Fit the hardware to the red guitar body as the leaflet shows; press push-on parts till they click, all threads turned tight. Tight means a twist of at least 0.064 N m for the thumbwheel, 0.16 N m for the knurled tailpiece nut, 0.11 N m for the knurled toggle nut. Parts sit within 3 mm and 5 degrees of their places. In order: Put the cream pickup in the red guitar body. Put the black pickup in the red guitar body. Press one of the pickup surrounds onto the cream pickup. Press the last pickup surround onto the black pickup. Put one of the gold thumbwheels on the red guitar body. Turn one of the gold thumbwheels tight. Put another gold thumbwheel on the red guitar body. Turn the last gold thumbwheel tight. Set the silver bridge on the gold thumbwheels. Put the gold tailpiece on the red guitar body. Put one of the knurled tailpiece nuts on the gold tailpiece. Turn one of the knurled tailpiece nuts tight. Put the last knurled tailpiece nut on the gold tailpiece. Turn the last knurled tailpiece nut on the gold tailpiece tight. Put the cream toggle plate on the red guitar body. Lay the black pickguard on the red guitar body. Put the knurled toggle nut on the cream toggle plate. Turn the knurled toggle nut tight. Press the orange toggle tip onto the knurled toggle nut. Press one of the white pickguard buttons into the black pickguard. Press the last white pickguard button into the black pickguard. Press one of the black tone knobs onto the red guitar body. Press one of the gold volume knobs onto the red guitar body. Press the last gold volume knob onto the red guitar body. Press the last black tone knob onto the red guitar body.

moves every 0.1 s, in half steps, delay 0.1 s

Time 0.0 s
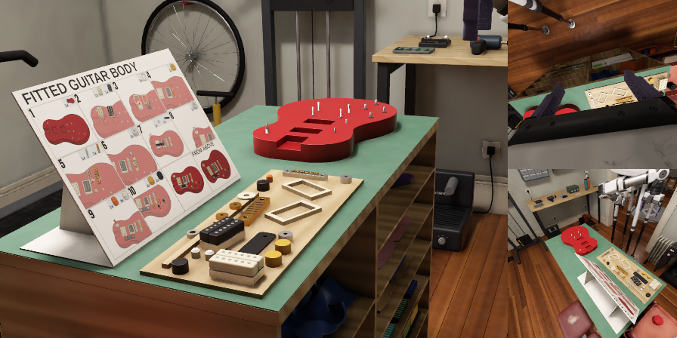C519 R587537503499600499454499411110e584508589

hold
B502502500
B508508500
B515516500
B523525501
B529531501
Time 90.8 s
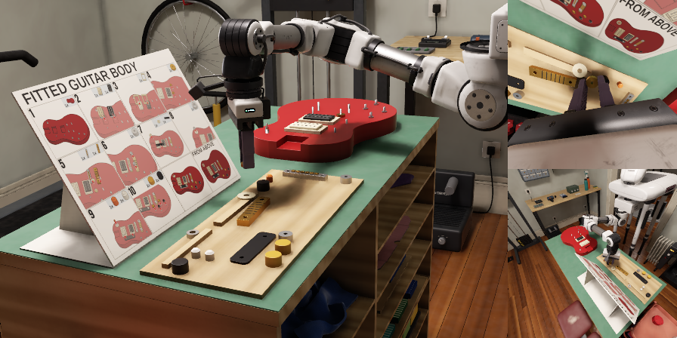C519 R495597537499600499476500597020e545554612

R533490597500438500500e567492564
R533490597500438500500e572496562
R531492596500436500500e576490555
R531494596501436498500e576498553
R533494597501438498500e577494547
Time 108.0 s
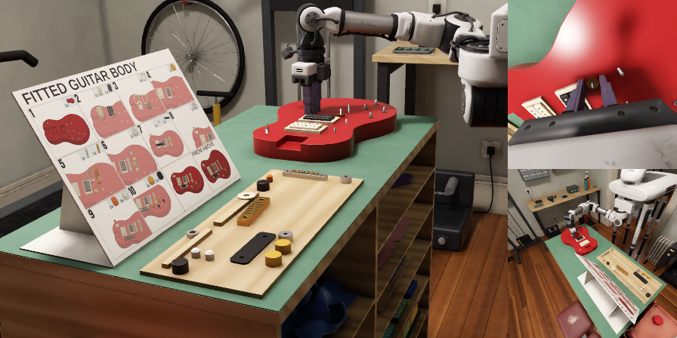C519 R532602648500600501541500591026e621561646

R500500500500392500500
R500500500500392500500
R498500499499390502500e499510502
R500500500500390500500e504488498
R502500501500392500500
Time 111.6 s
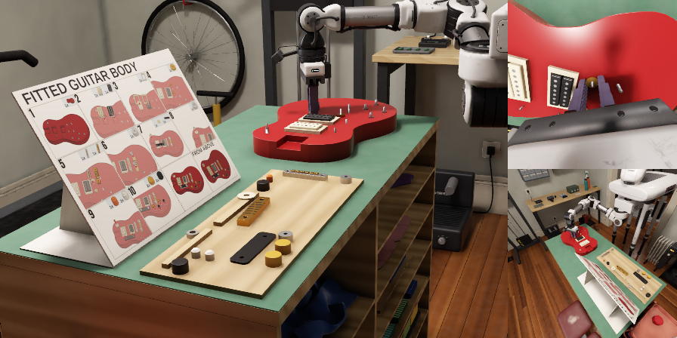C519 R533602647500600501504499600021e623549643

R497500501500610500500
R497500501500610500500e499504502
R496500502502610501500e499504502
R496500502502610501500
R496500502502610501500e500502500
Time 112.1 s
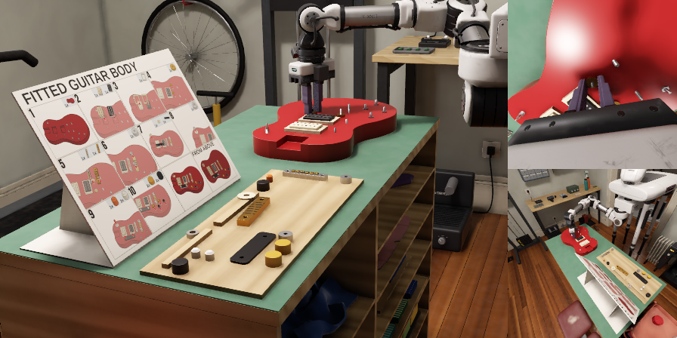C519 R533602647500600500591500542021e623547642

R498500503502610501500
R498500503500610500500e502490497
R499500502502610501500e501504503
R499500502502610501500
R499500502500610500500e500488496
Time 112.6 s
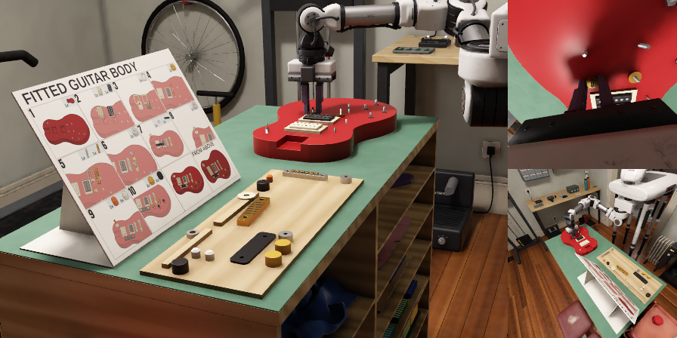C519 R532602647499600501585501447021e623547642

R499500502500606500500
R499500502500586500500
R499500502500562500510
R499500502500534500506
hold
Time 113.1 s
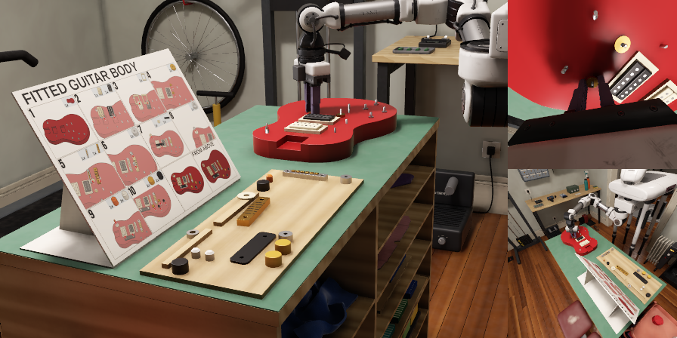C519 R532602647499600500533501405025e623542640

hold
hold
hold
hold
hold
R500500500500456500500
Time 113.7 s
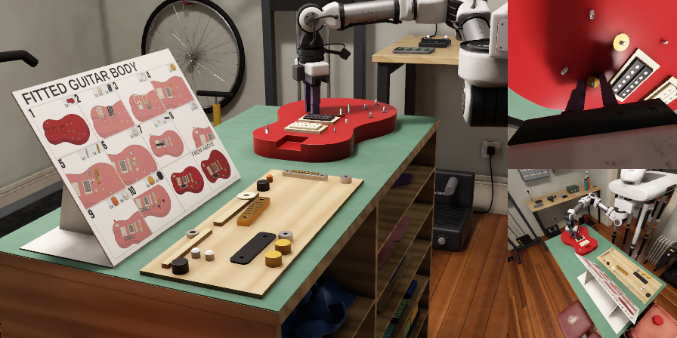C519 R532602648500600501532501405027e623542640

R500500500500412500500
R500500500500392500500
R500500500500390500500
R500500500500390500500
R500500500500390500500e500536512
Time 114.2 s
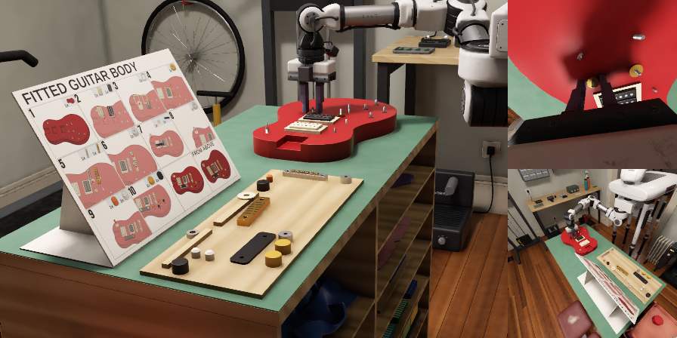C519 R532602648500600500595500468027e623549643

R500502500500390500500
R500502500500392500500
R500500500500392500500
R498500499500390500500
R500500500500390500500
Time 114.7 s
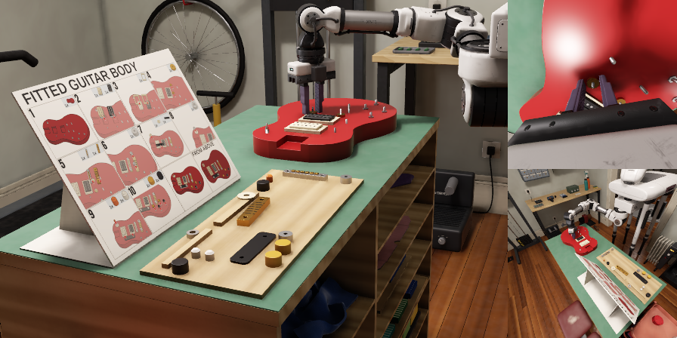C519 R532602648500600501578500562027e622556645

R500500500500390500500
R500500500500390500500
R500500500500392500500e502508501
R500500500500392500500e501494498
R500500500500390500500
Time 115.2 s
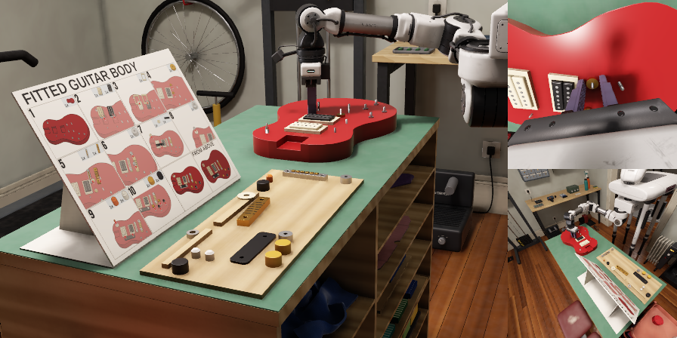C519 R532602648500600501500499600027e622560646

R500500500500390500500
R500500500500390500500e500500500
R500500500500390500500e507486497
R500500500500392500500
R500500500498392499500
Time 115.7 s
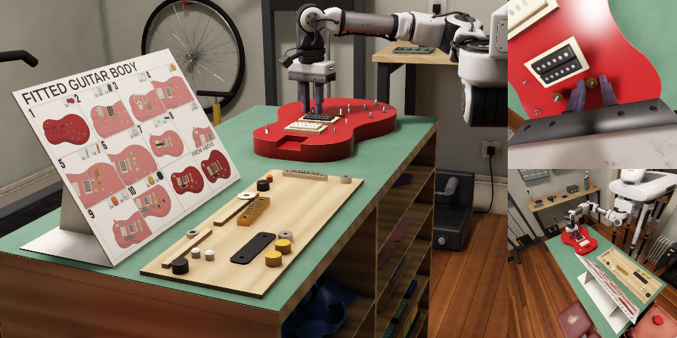C519 R532602648499600501416499553027e622559646

R500500500498390499500e500502500
R500500500500390500500e504490498
R500500500500394500500
R500500500500414500500
R500500500500438500500
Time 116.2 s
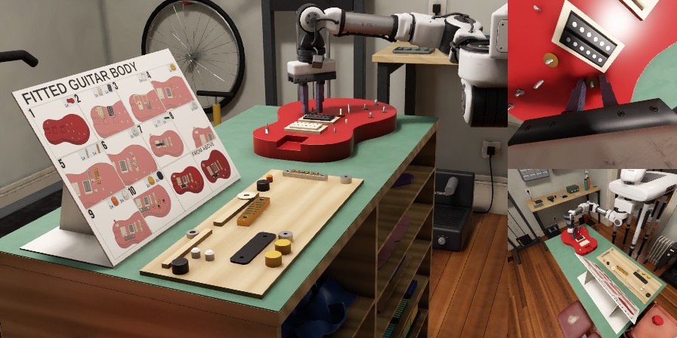C519 R532602648499600501408500460027e622560646

R500500500500466500500
hold
hold
R500500500500502500485
hold
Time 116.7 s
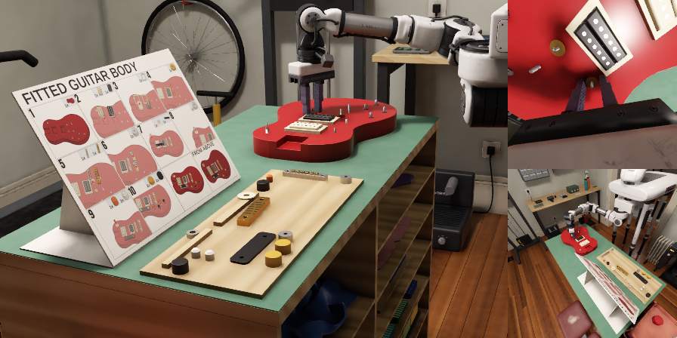C519 R532602648499600500419500442027e621562646

hold
hold
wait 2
R498500499500544500500
R498500499500588500500
R498500499500608500500
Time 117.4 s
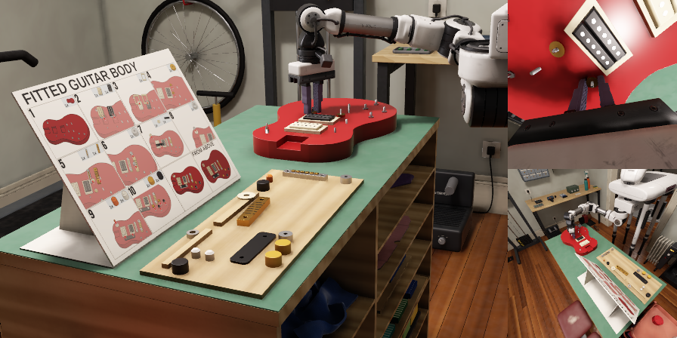C519 R532602648500600501412500452021e621561646

R498500499500610500500
R498500499500610500500
R498500499500610500500
R498500499500612500500
R498500499500612500500
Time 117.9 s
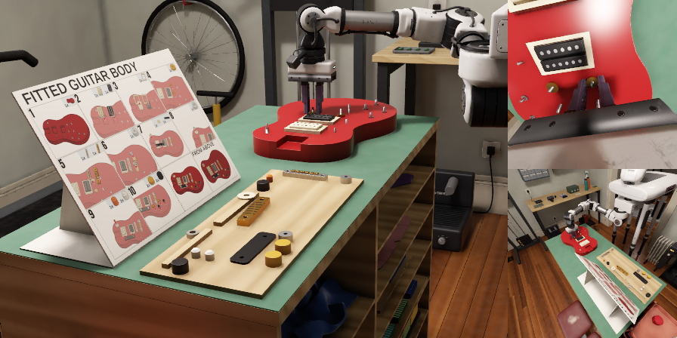C519 R533602648500600501412500547021e622555645

R497500501500610500500
R497500501502610501500
R497500501501612503500
R496500500501612503500e502490497
R497500501500610500500
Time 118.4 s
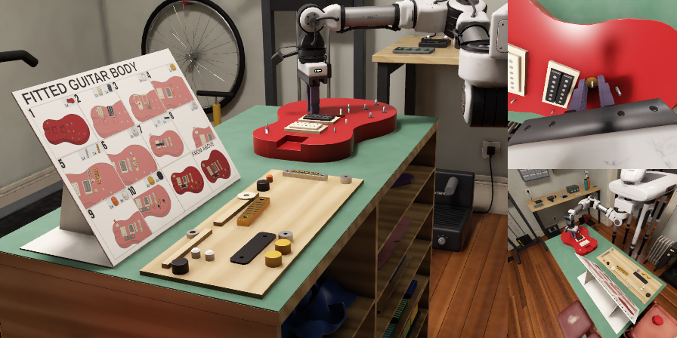C519 R533602647500600500502500600021e623548642

R497500501500610500500e499492497
R496500502502610501500e499506502
R496500502502610501500
R496500502502612501500e499502502
R496500502502612501500e501506503
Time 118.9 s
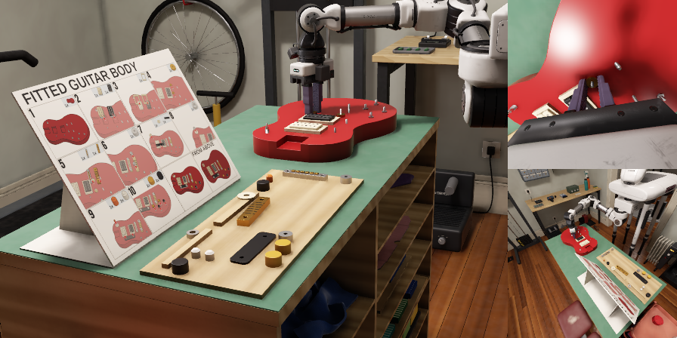C519 R533602647500600500579500561021e623547642

R498500503500610500500
R498500503500610500500e497502501
R498500503502612501500e499504502
R498500503502612501500
R499500502500612500500e498498499
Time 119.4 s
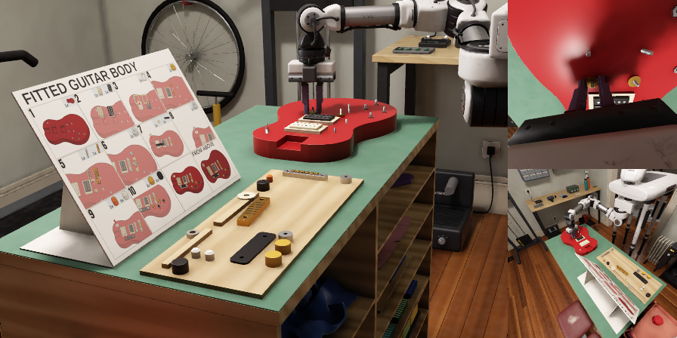C519 R532602647499600500594501465020e623548642

R499500502500606500500e499504502
R501500503500586500500
R501500503500562500510
R501500503501536498506
hold
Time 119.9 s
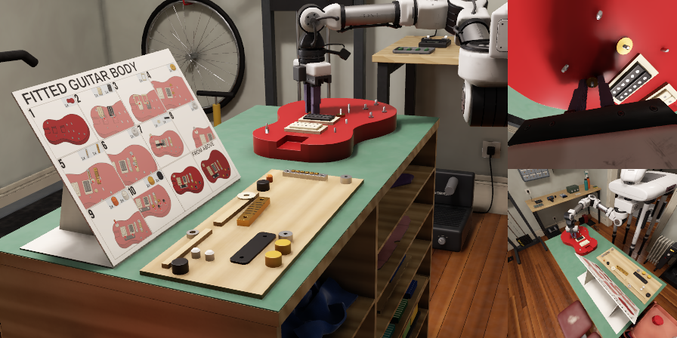C519 R532602647499600500534501406020e623545641

hold
hold
hold
hold
hold
R500500500500456500500
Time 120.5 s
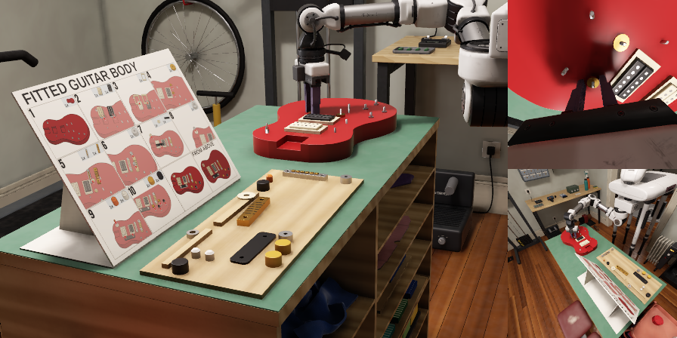C519 R532602648500600501532501405026e623545641

R498500499500412500500
R498500499500392500500e500536512
R500500500500390500500
R500500500500392500500
R500500500500392500500
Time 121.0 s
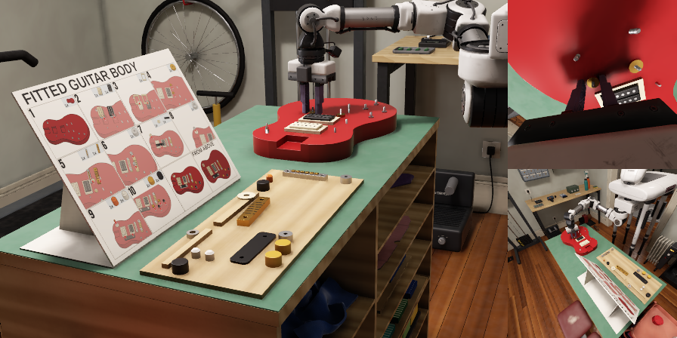C519 R532602648500600501586501449026e623551643

R500502500500392500500
R500500500500392500500
R500500500500392500500
R500500500500390500500
R500500500500390500500e496528507
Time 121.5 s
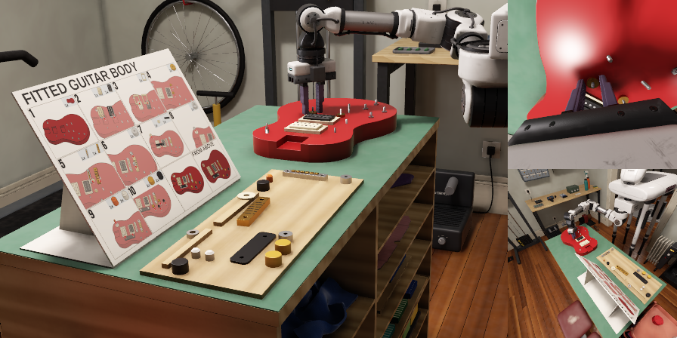C519 R532602648499600501585500553026e622558645

R500500500500392500500
R498500499500392500500e501492498
R500500500500392500500
R500500500500392500500
R500502500500392500500e499510502
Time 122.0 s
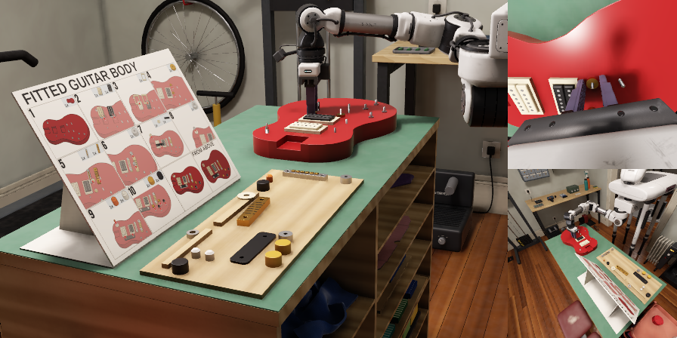C519 R532602648499600501502499600026e622561646

R500500500500392500500e504490498
R501498498500390500500
R500498500500390500500
R500502500500392500500e499506502
R500502500500392500500e502484497
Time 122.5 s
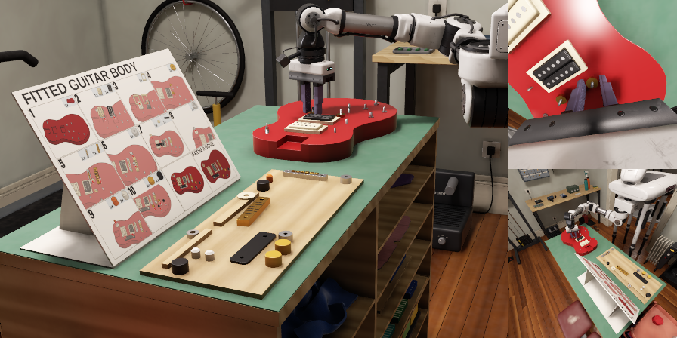C519 R532602648499600501417499556026e622561646

R500500500500392500500
R500498500500392500500
R500500500500396500500
R500500500500414500500e504488498
R500500500500438500500e503474495
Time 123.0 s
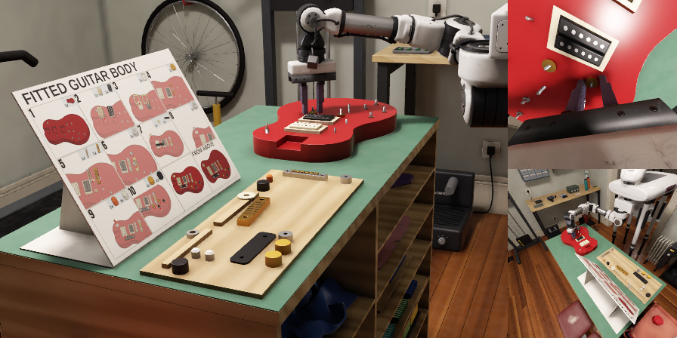C519 R532602648499600501404499472026e622562646

R500500500500466500500
hold
hold
R502500501500502500485
hold
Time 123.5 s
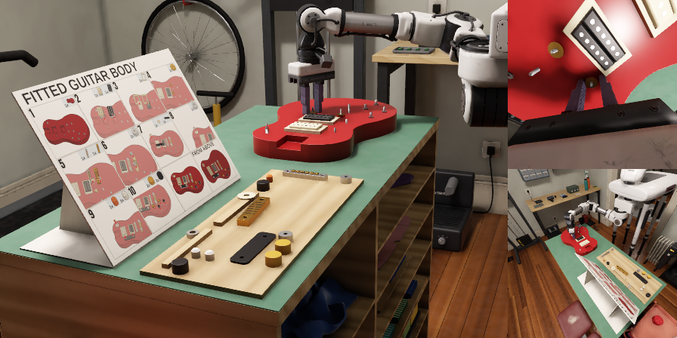C519 R532602647499600501416500445026e622559646

R500500500
hold
hold
hold
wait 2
R498500499500544500500
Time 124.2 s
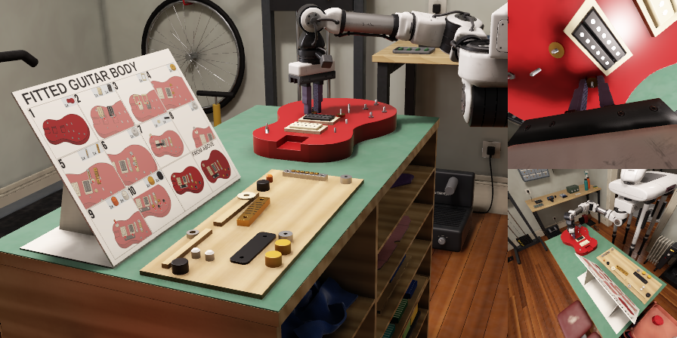C519 R533602648499600501416500446019e622559646

R498500499500590500500
R498500499500612500500
R498500499500614500500
R498500499500612500500
R498500499500612500500
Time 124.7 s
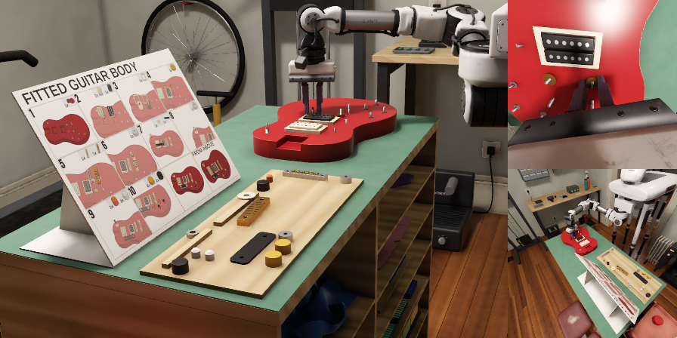C519 R533602648500600501403499525019e623554644

R498500499500614500500
R497500501500614500500
R497500501500612500500e501482494
R497500501500612500500e501496498
R497500501500614500500
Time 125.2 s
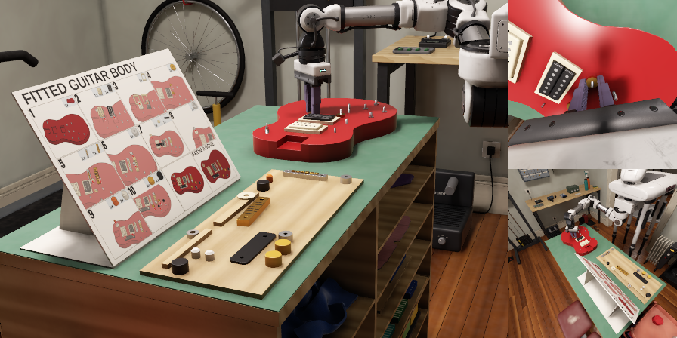C519 R533602648500600501471499596019e623548642

R497500501502614501500e500500500
R497500501502614501500e499504502
R497500501499614502500e500498500
R497500501502614501500e499504502
R497500501502612501500
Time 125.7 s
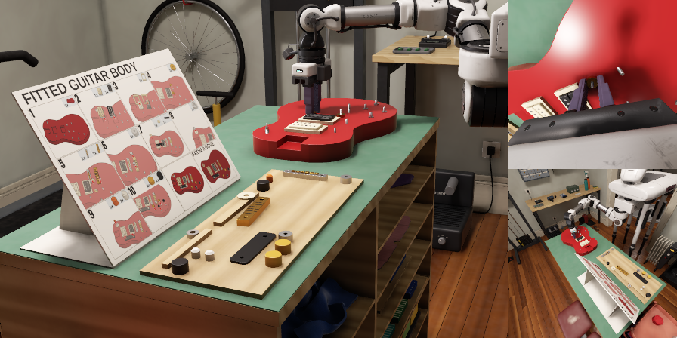C519 R533602647500600501574500567019e623547642

R497500501500612500500e500502500
R498500503500610500500e499504502
R498500503500592500500
R499500502502572501500
R499500502502554501500
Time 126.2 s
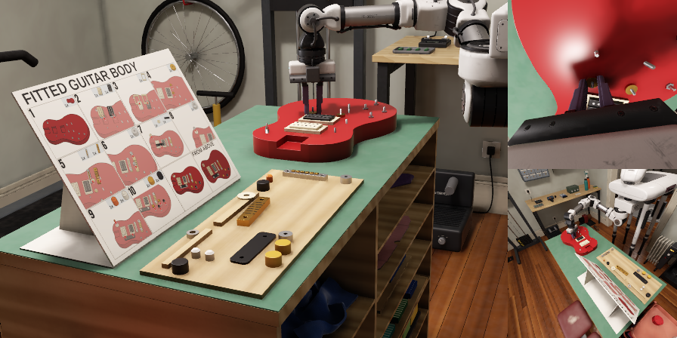C519 R532602647500600500600500491019e623547642

R499500502500538500500e499506502
R499500502500522500500
hold
hold
R499500502500528500500
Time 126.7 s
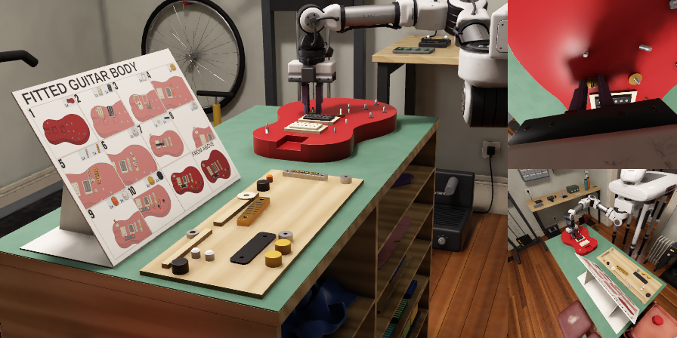C519 R532602647499600500595501468019e623547642

R499500502500556500500e499504502
R499500502500556500500e500518507
R499500502500540500500
R499500502500522500500
hold
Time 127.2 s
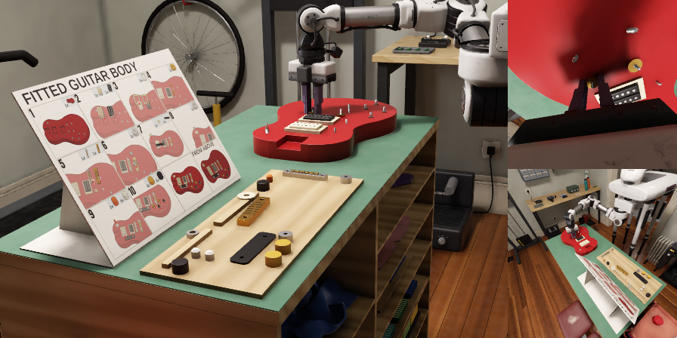C519 R533602648500600500577500436020e623548642

hold
R499500502502502501510
R497500501502502501508
hold
hold
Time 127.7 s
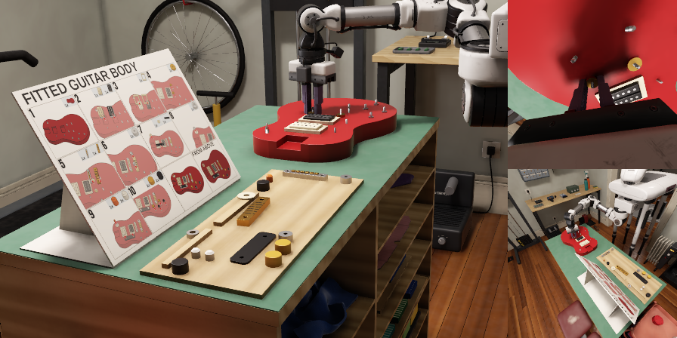C519 R532602648499600501576501435025e623548642

R500496500
R503478499500500500500
R501460494500496500500
R496458460500476500500e495490497
R490470424500456500500
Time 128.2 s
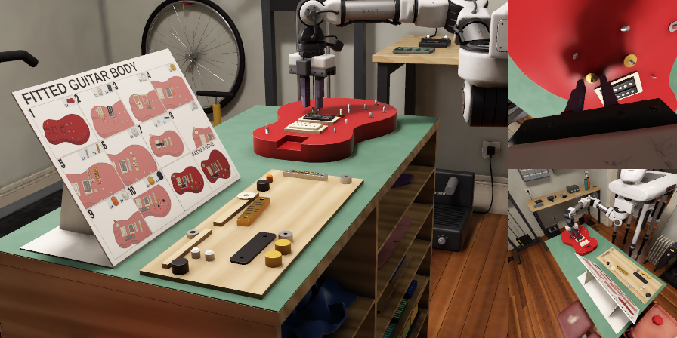C519 R532597646499600501578501437028e623546642

R489484402500444500497
R489494395498440499500
R489500391498440499500
R487504390500440500500
R487508390500440500500
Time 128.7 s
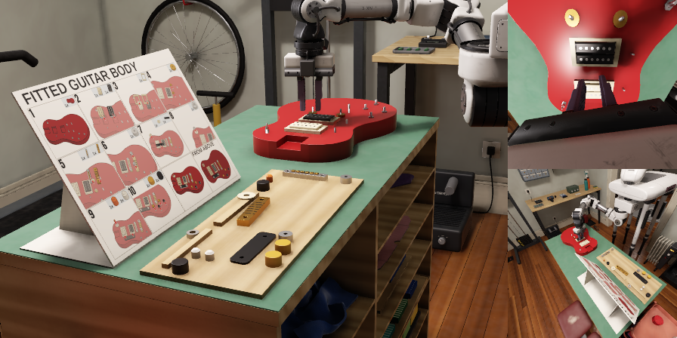C519 R529594617499600501599501490025e616545642

R487510390498440499500e444514504
R489510391498440499500
R489512391498440499500
R488514392500440500500
R488516392500440500500
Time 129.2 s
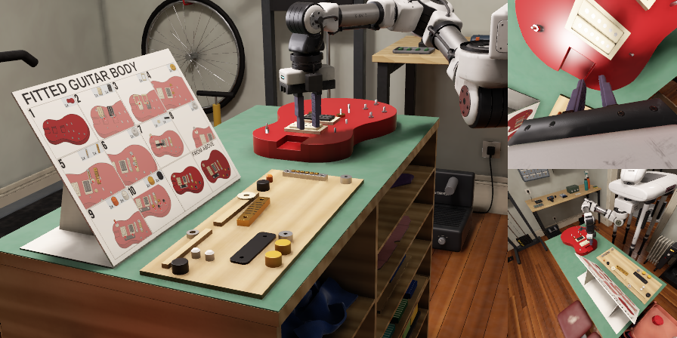C519 R526598588500600501590500544025e598547641

R488518392497440501500
R488522392497440501500
R489524402500444500500e410516471
R492526413500450500500e419520472
R493526438498462499500
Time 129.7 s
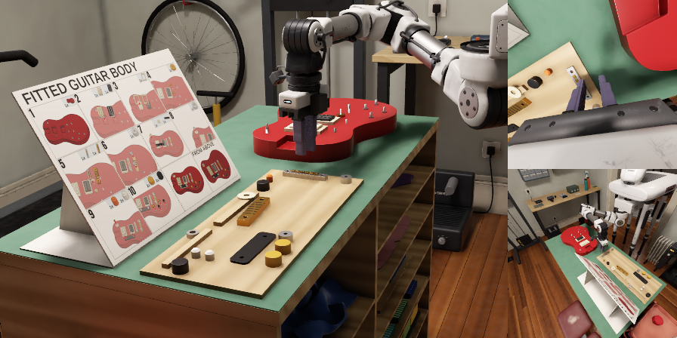C519 R523603563499600501559500581025e579549636

R495524462498474499500
R497514482499488502500
R500506493499496502500
R500500500
hold
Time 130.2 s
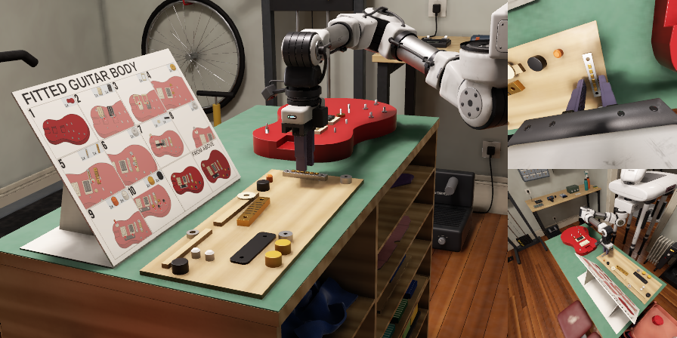C519 R522607556499600500545500589025e570552632

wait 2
R502510501
R502522501
R499524502
R500518500
R500510500
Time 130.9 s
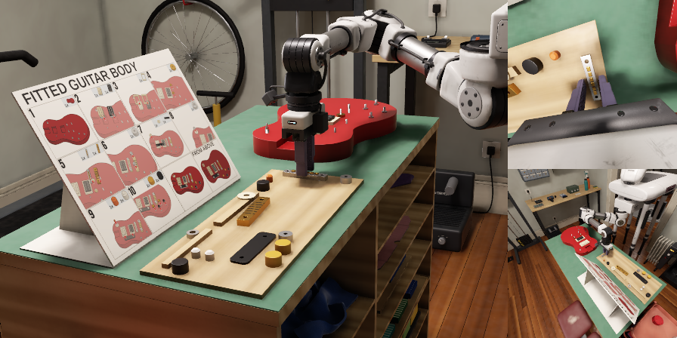C519 R522610556499600500545500589025e570553633

R500504500
hold
R500500500500500500483
hold
hold
hold
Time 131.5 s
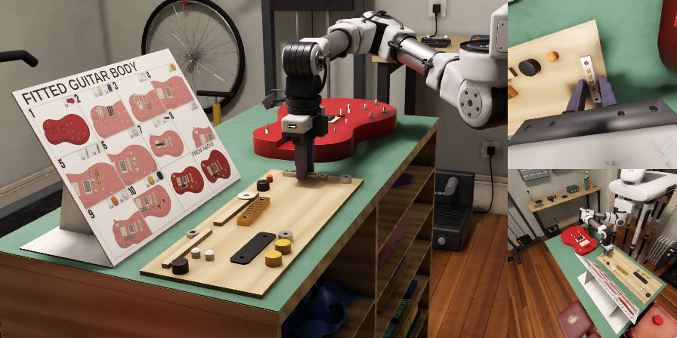C519 R522611556499600500545500589025e570554633

hold
hold
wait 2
R501480505
R504462516
R510450541
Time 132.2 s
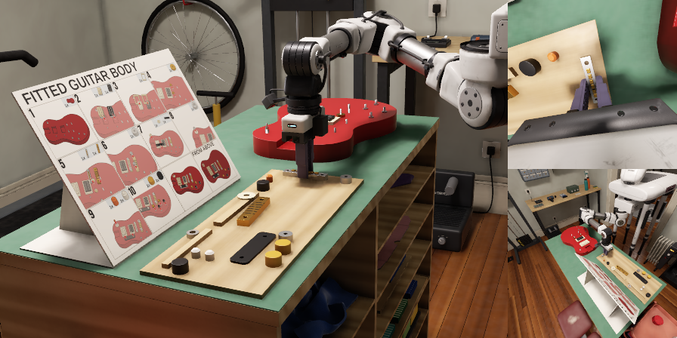C519 R522610556499600500545500589015e570553633

R514450567
R518456586
R519464596e580514534
R521472601
R521478601
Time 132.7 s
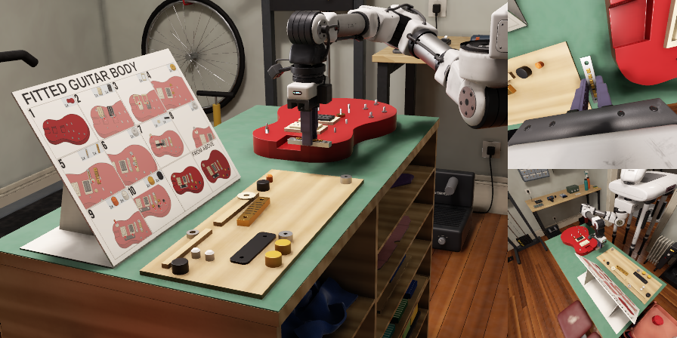C519 R526598574499600500545501589015e587552640

R522484602e588496516
R522486602e589482507
R523488605
R522490602
R521494604e570488496
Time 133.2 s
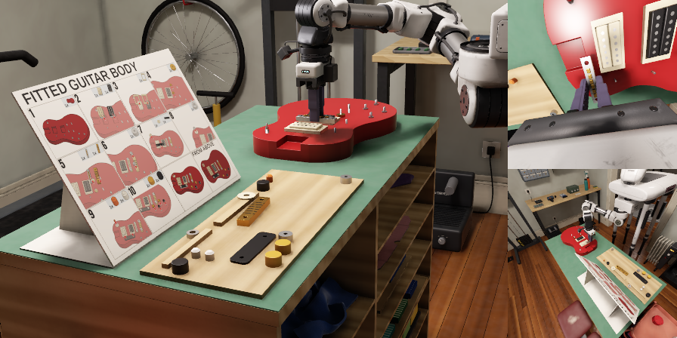C519 R532594601499600500545500589015e610553644

R521496604e565482493
R523498605
R522502602
R520508594
R518510583e531500495
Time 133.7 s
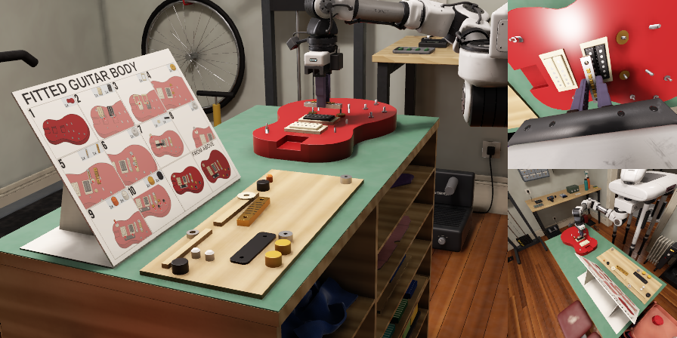C519 R539593632500600500545500589015e627555644

R514514562e524482491
R508514540e516486493
R503508518e507496497
hold
R500500500
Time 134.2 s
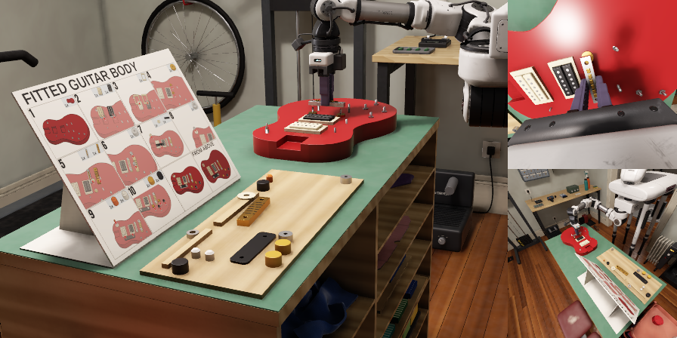C519 R541596644500600500545500589015e631553643

hold
hold
R500502500
R499504497
R499506497
R500506500
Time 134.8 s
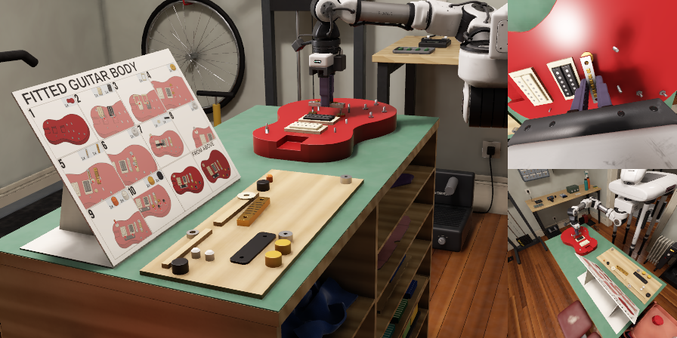C519 R541597643500600500545500589015e631553643

R500506500
R500506500
hold
hold
hold
R500506500
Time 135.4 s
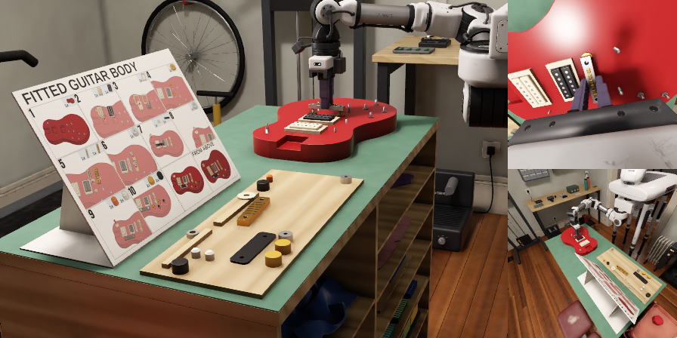C519 R541598643500600500545500589015e631553643

R500512500
R500514500
R500512500
R500508500
hold
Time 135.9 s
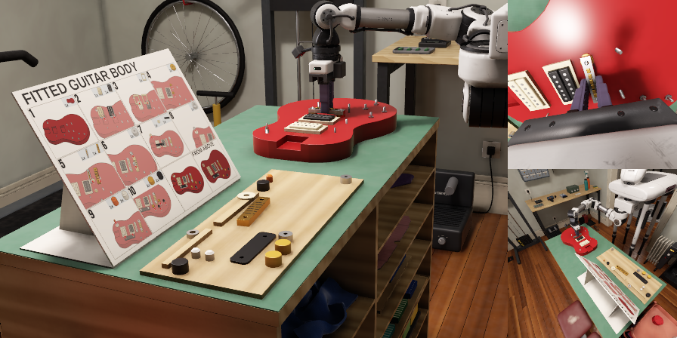C519 R541601643500600500545500589015e631555643

hold
R500502500500500500510
R500502500500500500507
hold
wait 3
R499488497500498500500
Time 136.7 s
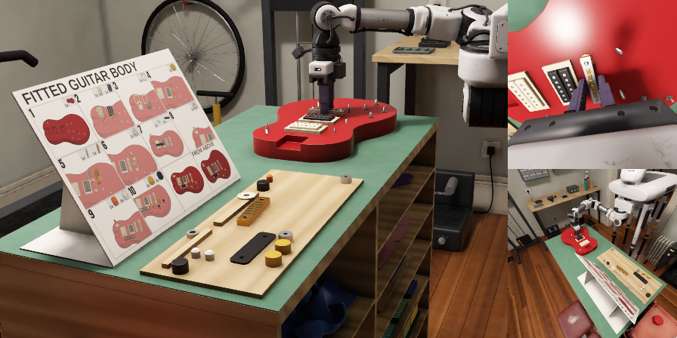C519 R541601643500600500545500589022e631555643

R498470492500496500500
R492464472500488500507
R481474439500476500500
R470484414500468500500
R467492400500464500500
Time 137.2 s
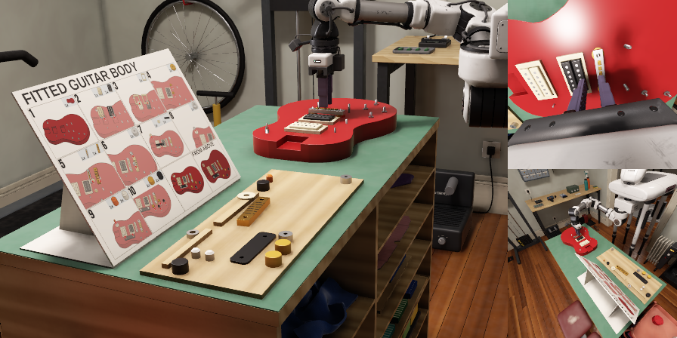C519 R538595634500600501534500594027e626551643

R466496398500464500500
R466500398500464500500
R466500398500462500500
R466502398499462502500
R466504398497464501500
